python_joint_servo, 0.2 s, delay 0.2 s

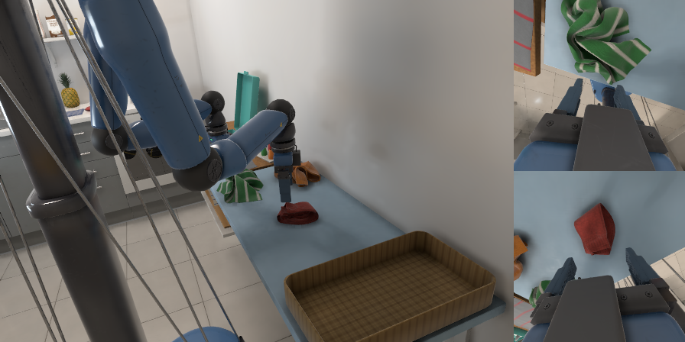R joints -35 9 91 0 -100 63, 417 22 96, 0 0 -100, -46 -89 0, 94. L joints 13 -22 123 0 -102 -3, 294 266 106, 0 0 -100, 17 -99 0, 60. Torso joints 807. Base. Camera 83 -778 540, 27 87 -40, 93 -34 -11
right.servo_j([-0.615, 0.159, 1.592, -0.004, -1.752, 1.094])
right.gripper.move(0.094)
left.servo_j([0.230, -0.376, 2.155, -0.002, -1.778, -0.061])
left.gripper.move(0.060)
torso.move(0.807)
base.move(0.000, 0.000, 0.000)

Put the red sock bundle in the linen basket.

right.servo_j([-0.601, 0.165, 1.557, -0.003, -1.725, 1.071])
left.servo_j([0.227, -0.372, 2.152, -0.002, -1.779, -0.058])
